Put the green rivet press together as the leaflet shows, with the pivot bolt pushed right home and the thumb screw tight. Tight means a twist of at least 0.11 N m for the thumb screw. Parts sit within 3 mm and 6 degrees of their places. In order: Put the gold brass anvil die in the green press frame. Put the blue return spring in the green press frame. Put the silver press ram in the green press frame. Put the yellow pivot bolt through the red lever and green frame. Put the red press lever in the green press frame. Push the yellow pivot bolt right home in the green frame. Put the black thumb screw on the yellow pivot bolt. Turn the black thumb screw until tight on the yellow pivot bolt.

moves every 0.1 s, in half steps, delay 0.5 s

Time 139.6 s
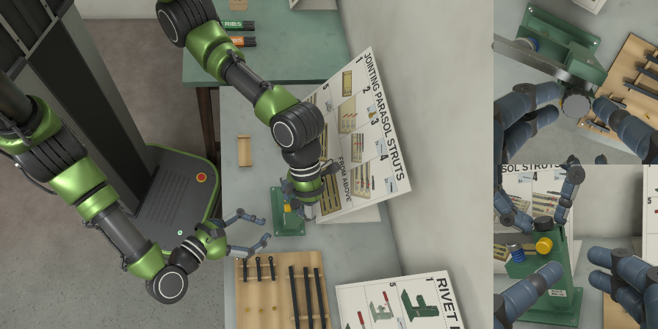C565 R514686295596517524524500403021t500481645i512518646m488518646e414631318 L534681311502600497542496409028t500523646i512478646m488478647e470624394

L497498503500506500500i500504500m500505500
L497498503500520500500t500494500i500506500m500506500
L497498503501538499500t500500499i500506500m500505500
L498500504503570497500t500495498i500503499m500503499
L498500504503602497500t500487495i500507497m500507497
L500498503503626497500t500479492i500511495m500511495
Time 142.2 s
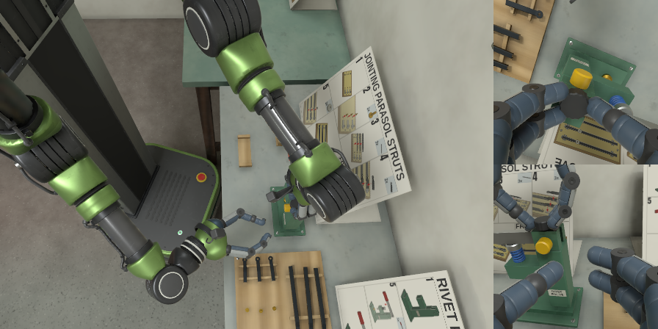C565 R514686295596517524524500403021t500481645i512518646m488518646e414631318 L534681311501600496475504597015t500517645i512485646m488485646e490597362

L496496501502644493500
L496496501502646493500
L496496501501646492500
L497496503501644492500
L497496503499640493500
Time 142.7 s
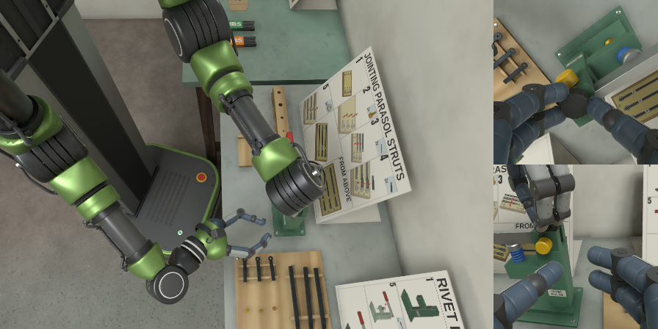C565 R514686295596517524524500403021t500481645i512518646m488518646e414631318 L534681311501600497568502573015t500517645i512486646m488485646e477612373

L497496503499610493500
L497496503498568494500
hold
hold
hold
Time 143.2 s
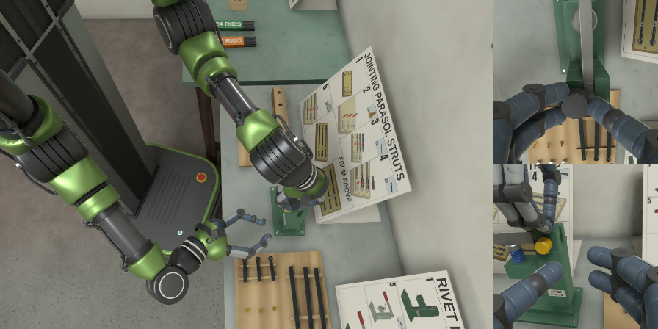C565 R514686295596517524524500403021t500481645i512518646m488518646e414631318 L534681310500600498598499481015t500518645i512486646m488486646e469622387

hold
L497498503500500500500
hold
hold
hold
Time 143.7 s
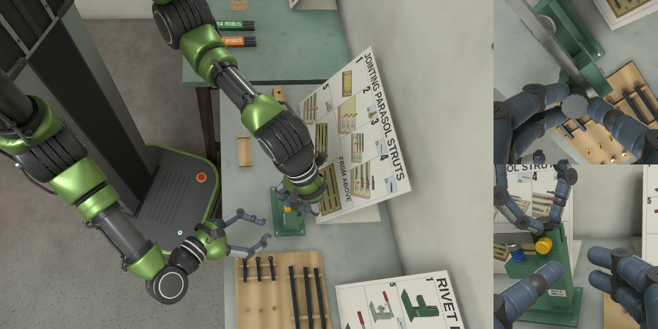C565 R514686295596517524524500403021t500481645i512518646m488518646e414631318 L534681310502600498577497436015t500518645i512486646m488486646e468624393

L498496504499496499500t500484494i500509497m500511496
L498496504497488500500t500494498i500503499m500504498
L498496504497466500500t500501500i500499500m500499500
L498496504497438503500t500502500i500498500m500498500
L497496503497408503500t500503500i500497500m500497500
L499496501497384503500t500503500i500496500m500496500
L500496500499370501500m500497500
L500498500499362501500t500501499
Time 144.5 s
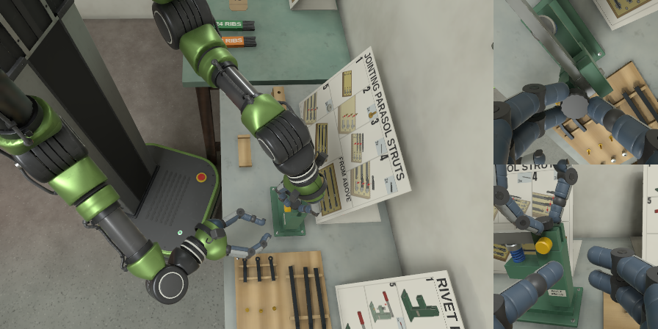C565 R514686295596517524524500403021t500481645i512518646m488518646e414631318 L534681310502600498578497437016t500518645i512486646m488486646e468624393

L500496500499360501500t500500499i500498500m500498500
L500496500499360501500t500499500i500498500m500498500
L501496501499362501500m500498500
L501496501498362504500i500498501
L500496503498362504500m500499500
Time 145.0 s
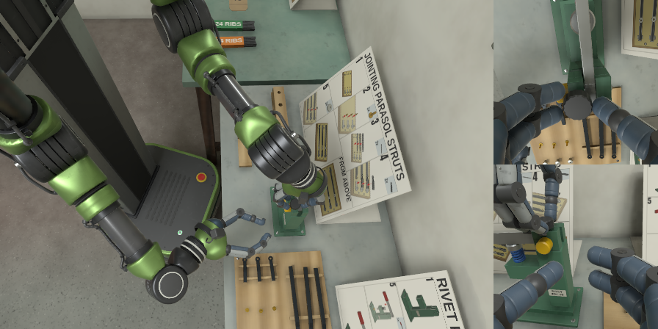C565 R514686295596517524524500403021t500481645i512518646m488518646e414631318 L534681311501600497600499495025t500523646i512482646m488481646e469621386

L500496503498362504500t500501500
L500496506498362504500
L500496506497362505500
L500496506497362505500
L498496504497360505500
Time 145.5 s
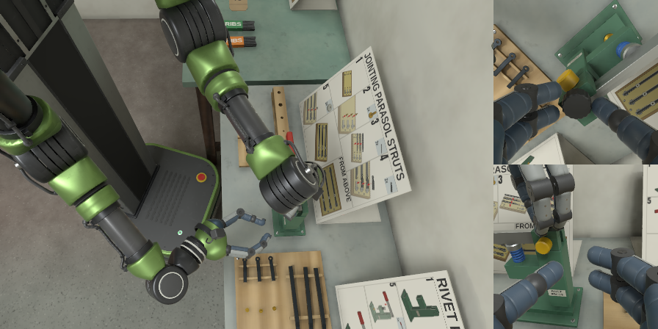C565 R514686295596517524524500403021t500481645i512518646m488518646e414631318 L534681310502600496560501580026t500523645i512480646m488479646e477611371

L498496504497360505500
L498496504497360505500
L498496504495362507500
L498498504495362507500
L498498504494362505500
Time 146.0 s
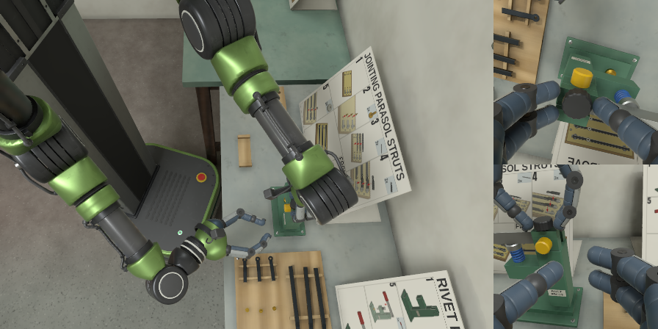C565 R514686295596517524524500403021t500481645i512518646m488518646e414631318 L534681310503600497468504595028t500523645i512478647m488478646e490596362

L498498504494360505500
L497498503496360504500
L497498503494360505500
L497498503494362502500
L497498503494362502500
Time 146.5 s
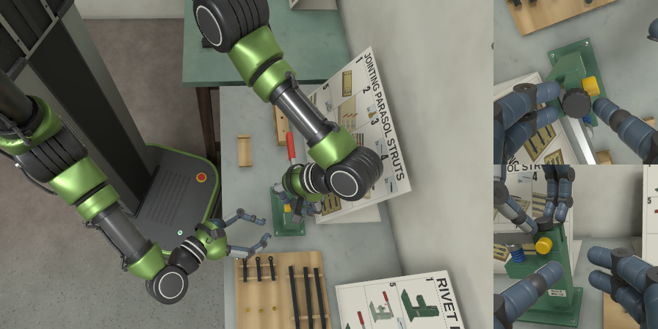C565 R514686295596517524524500403021t500481645i512518646m488518646e414631318 L534681310503600498403503526028t500523645i512478647m488478646e494600369

L497498503494362502500
L497498503494360502500
L497498503494360502500
L497498500494366500500
L499498499494394500500
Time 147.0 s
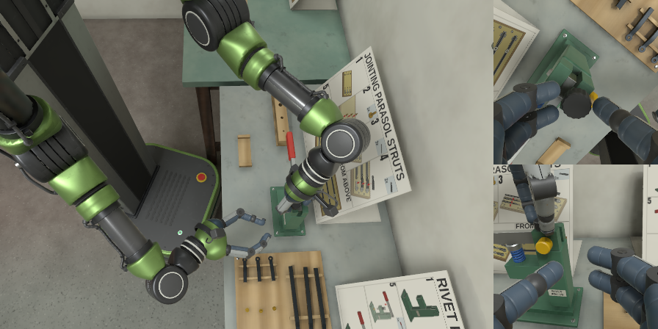C565 R514686295596517524524500403021t500481645i512518646m488518646e414631318 L534681311502600499425501434028t500523645i512478647m488478646e485614384

L499498499496426498500
L500496500497460500500
L499498501499482499500
hold
hold
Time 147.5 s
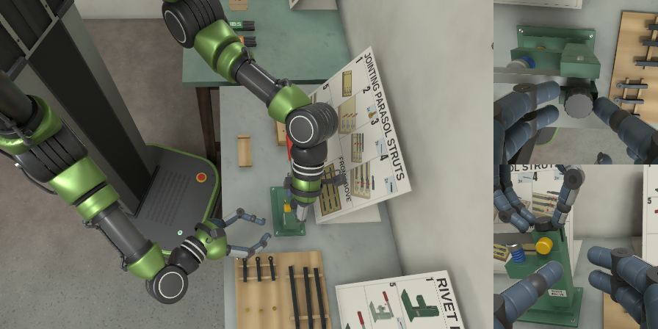C565 R514686295596517524524500403021t500481645i512518646m488518646e414631318 L534681311501600499513499401028t500524645i512478647m488478646e473623393

hold
L499498501500504500500t500496500i500504500m500504500
L499500501500510500500t500495500i500505500
L499500501500526500500t500495500i500505500m500504500
L498500504501546499500t500495500i500505500m500504500
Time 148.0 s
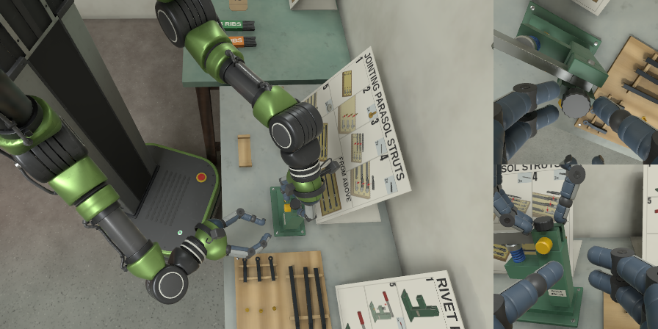C565 R514686295596517524524500403021t500481645i512518646m488518646e414631318 L534681311502600497544497410028t500524645i512478647m488478646e470624394

L498500504503578497500t500501500i500505500m500504500
L498500504503608497500t500499500i500501500m500501501
L500498503503628497500t500491497i500505498m500504499
L499496501500638497500t500483494i500509496m500508497
L500496500500640497500t500478491i500514494m500513494
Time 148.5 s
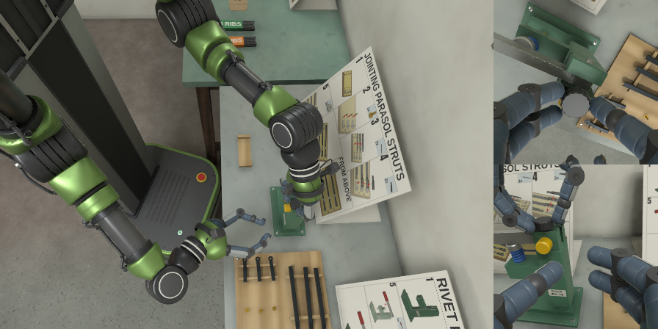C565 R514686295596517524524500403021t500481645i512518646m488518646e414631318 L534681310502600497540497408021t500520646i512482647m488482646e470624394

L499496501501640499500m500511495
L500494503501640499500i500515494m500512495
L500494503503640497500
L500494503503640497500
L500494503503640497500
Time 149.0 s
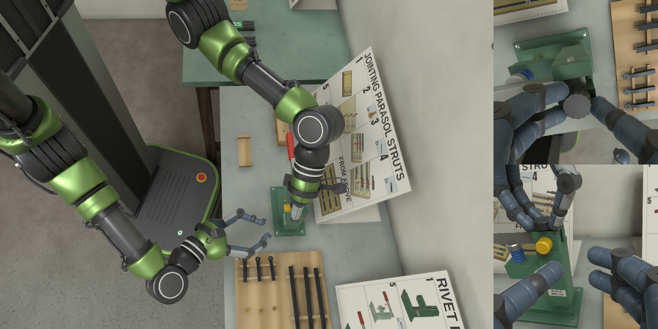C565 R514686295596517524524500403021t500481645i512518646m488518646e414631318 L534681311503600499470499405017t500520646i512486646m488486646e477620390

L500494503506640498500
L499494501506640498500
L499494501504640496500
L499494501504632496500
L499494501504596496500
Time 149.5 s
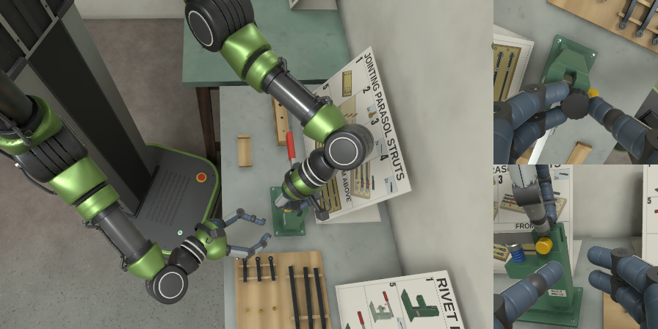C565 R514686295596517524524500403021t500481645i512518646m488518646e414631318 L534681311503600497404502473015t500518645i512486646m488486646e489609378

L499494501503554497500
L499494501503522497500
hold
hold
hold
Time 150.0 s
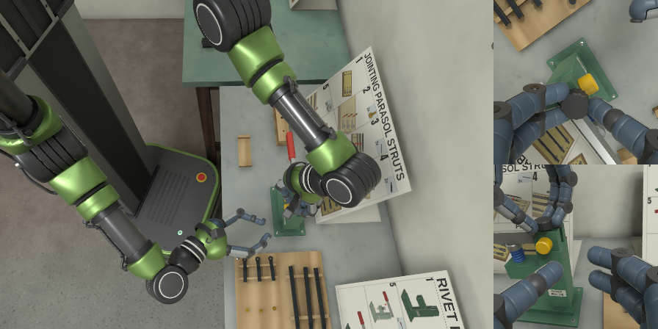C565 R514686295596517524524500403021t500481645i512518646m488518646e414631318 L534681311502600496423504564015t500518645i512486646m488486646e495595364

L499494501500520497500
L499494501500540497500
L499494501500554497500
L499494501500560497500
L499494501502562496500
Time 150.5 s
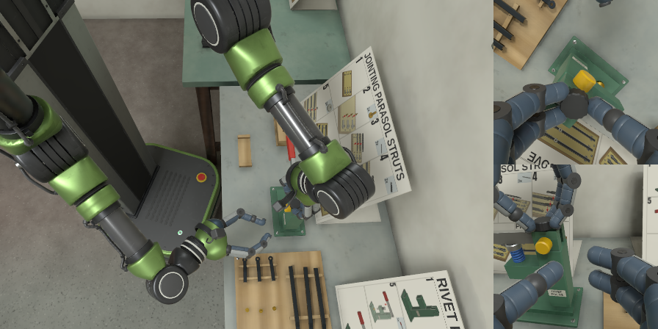C565 R514686295596517524524500403021t500481645i512518646m488518646e414631318 L534681311501600498441503580015t500518645i512486646m488486646e494592361

L499494501500562494500
L499494501500562494500
L499494501500560494500
L499494501502550496500
L499494501502538496500
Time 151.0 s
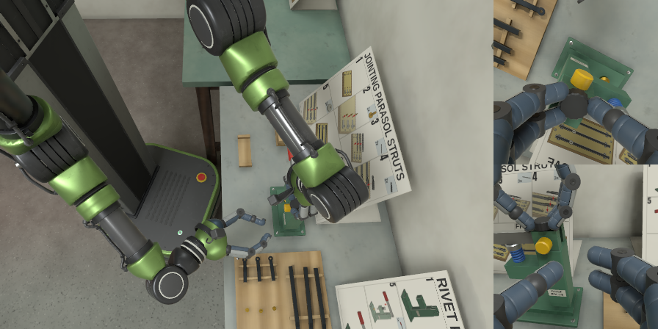C565 R514686295596517524524500403021t500481645i512518646m488518646e414631318 L534681311501600497462503592015t500518645i512486646m488486646e492594361

L497498503500498500500
hold
hold
hold
hold
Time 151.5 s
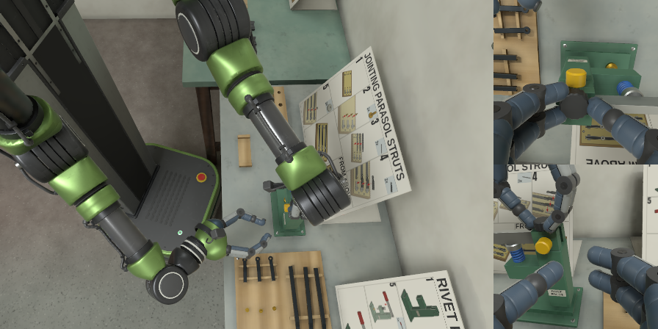C565 R514686295596517524524500403021t500481645i512518646m488518646e414631318 L534681311501600497502503600015t500517645i512486646m488486646e486600364

L498496504500506497500
L498496504500512497500t500482493m500514494
L498498504500516497500
L497498503499518499500
L497498503499518499500
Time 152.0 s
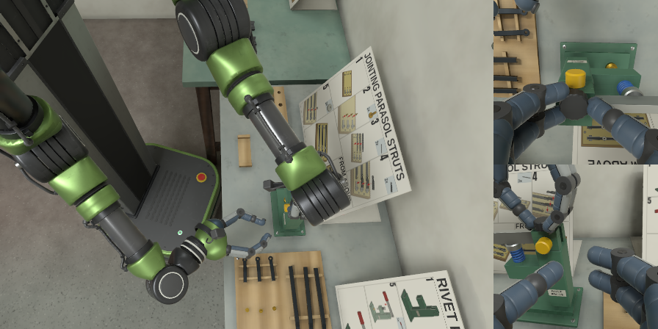C565 R514686295596517524524500403021t500481645i512518646m488518646e414631318 L534681311500600497501503600015t500517645i512486646m488485646e486600363

L497498503500516497500
hold
hold
hold
hold
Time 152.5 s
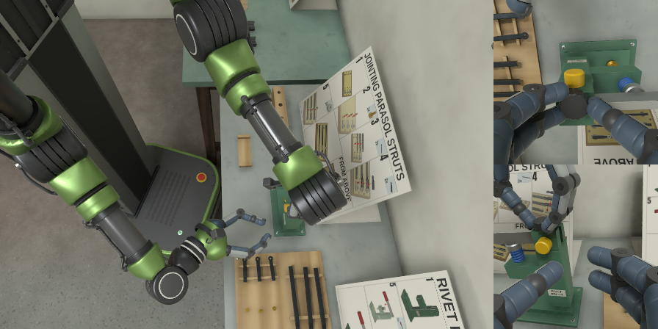C565 R514686295596517524524500403021t500481645i512518646m488518646e414631318 L534681311501600497509503600015t500517645i512486646m488485646e485601364

L497498503500500500500
hold
hold
hold
Rt500492500i500507500m500508500 Lt500489496i500510496m500509497
Rt500487500i500513500m500513500 L497496503t500498500i500502500m500502500
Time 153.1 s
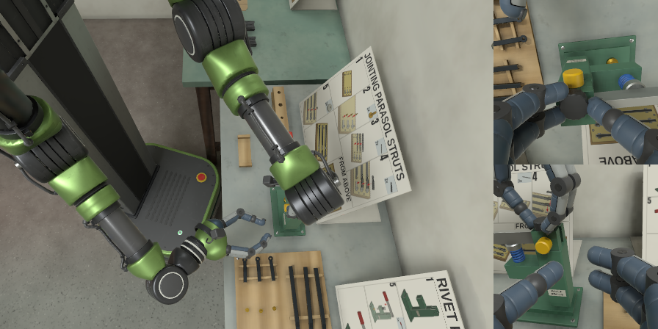C565 R514686295596517524524500403021t500481645i512518646m488518646e414631318 L534681311501600497514502599015t500517645i512485646m488485646e484602365

L497496503500504497500t500501500i500499500m500499500
Lt500502500i500498500m500498500
Lt500503499i500497499m500497499
Lt500506500i500492500m500494500
Lt500513500i500486500m500486499
Lt500511500m500486500
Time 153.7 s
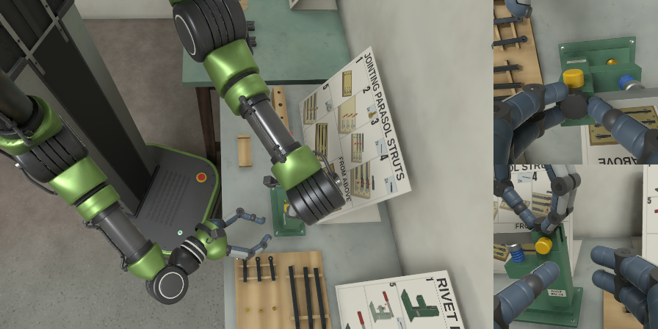C565 R514686295596517524524500403032t500475645i512523646m488524646e414631318 L534681311500600497513502599016t500518645i512485646m488485646e485602364

Lt500507500m500491500
Lm500497500
L500494503497500497500
L500484503492500494500
R496496498498500504500 L494474508485500486500
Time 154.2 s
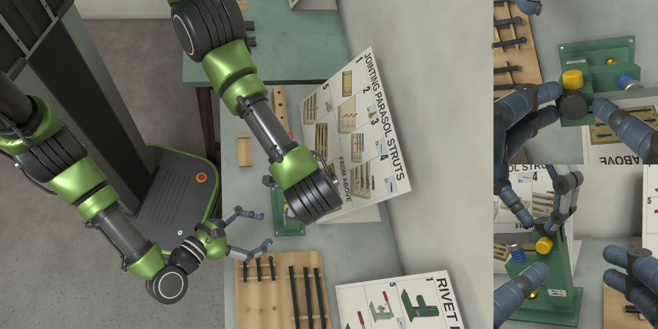C565 R514686295596517524524500403046t500468645i512531646m488531646e414631318 L534681311501600498515502599030t500525645i512477647m488477646e484602365

R486494491498504513500 L479464521478500482500
R478490482497506524500 L458458540473500476500
R472486474495508534500 L435454560468500472500
R467484468493510541500 L417454576465500472500
R465484464492512545500 L410454585464500471500
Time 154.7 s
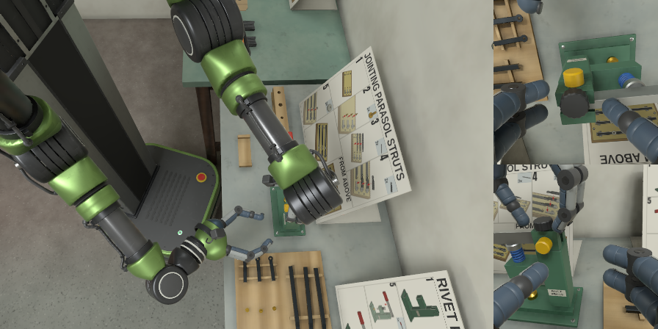C565 R514686295596517524524500403046t500468645i512531646m488531646e414631318 L534680311502600496515503599046t500532645i512469647m488469646e484604366

R464486462492512545500 L411456584465500472500
R464486460492512545500 L423462576468500475500
R467486463492512545500 L435468563473500478500
R471488467493510538500 L452478545480500486500
R478490475494508529500 L467484529486500491500
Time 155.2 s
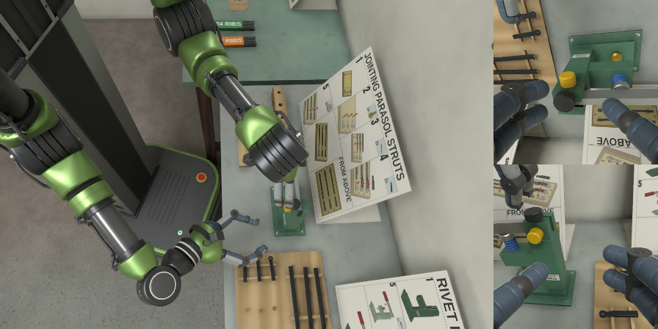C565 R510684291592533520520501402046t500468645i512531646m488531646e411630322 L526672318518596478517519597046t500532645i512469647m488469646e468622387

L482492516
L491496508497500497500
hold
R499498501
R499498501500500500500
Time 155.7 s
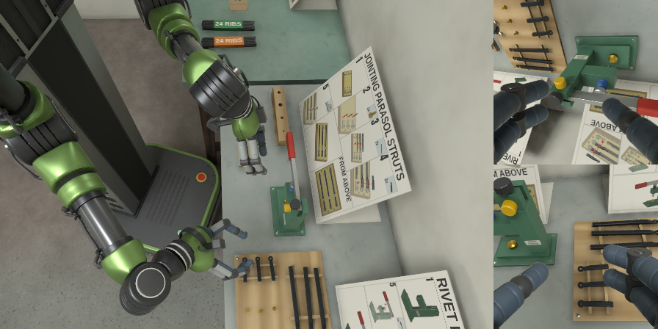C565 R503683283579561510512500401046t500468645i512531646m488531646e408630325 L511665331533585459521536591046t500532645i512469647m488469646e451631413

hold
hold
hold
hold
hold
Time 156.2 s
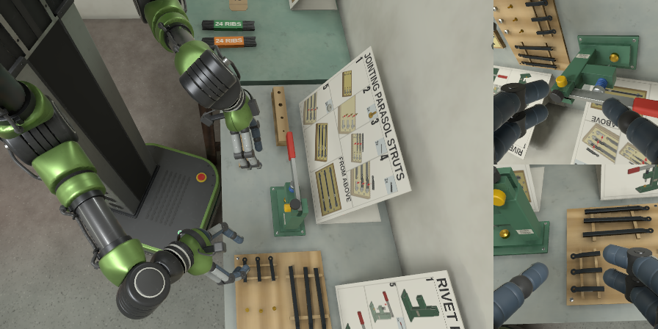C565 R501682281574567507510500401046t500468645i512531646m488531646e408630326 L509664333535583456522538590046t500532645i512469647m488469646e449631417

hold
hold
hold
hold
hold
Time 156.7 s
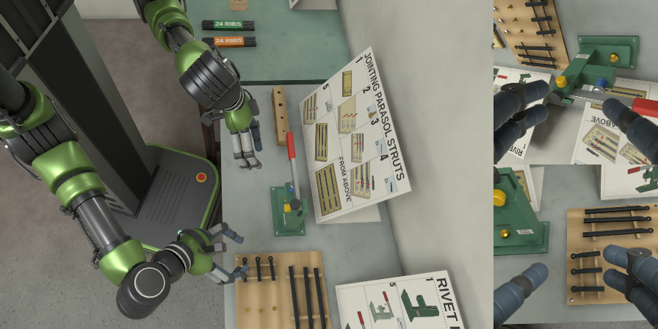C565 R501682281574567507510500401046t500468645i512531646m488531646e409630325 L509664333535583456522538590046t500532645i512469647m488469646e449631417

hold
hold
hold
hold
hold
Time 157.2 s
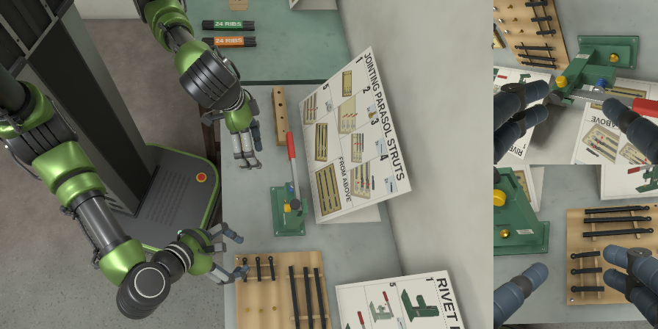C565 R501682281574567507510500401046t500468645i512531646m488531646e409630325 L509664333535583456522538590046t500532645i512469647m488469646e449631417

done
